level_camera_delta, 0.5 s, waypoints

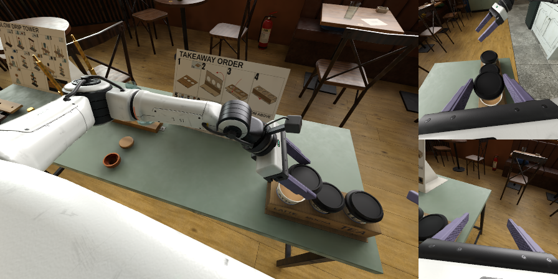R 580 439 156, 6 58 81, 100 1 -8, 110. L 246 409 202, 76 63 -16, -21 0 -98, 85. Base. Head 23 52. Camera 576, 0 78 62, 100 0 0

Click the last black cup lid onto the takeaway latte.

R500500500 L496538502500500500488 B500500500 E499500
